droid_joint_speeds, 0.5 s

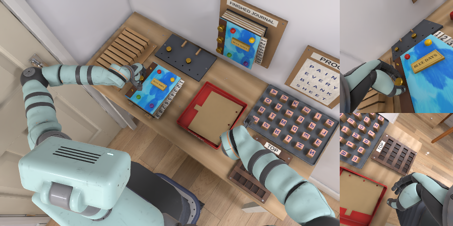R joints 133 74 -126 132 -88 59 -14, 393 -160 162, 29 64 -71, -28 -65 -71, 20, tips 13 23 104, 20 56 105, 5 56 105. L joints 54 75 -56 123 69 -89 107, 485 279 63, -1 -1 -100, -97 -25 1, 20, tips 13 -23 105, 20 -55 105, 5 -57 106. Torso joints 243. Base. Camera 163 -223 1029, 24 29 -92, 54 -83 -12

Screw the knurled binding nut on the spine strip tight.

[0.00, 0.00, 0.00, -0.01, 0.00, 0.00, -0.01, 0.75, 0.000, 0.000, 0.000, 0.000, 0.000, 0.000, 0.000, 0.000, 0.000, -0.06, 0.18, 0.05, -0.51, 1.28, 1.19, -3.48, 0.99, 0.006, -0.055, -0.026, -0.003, 0.030, -0.013, -0.001, 0.035, -0.015, 0.000, 0.000, 0.000, -0.002]
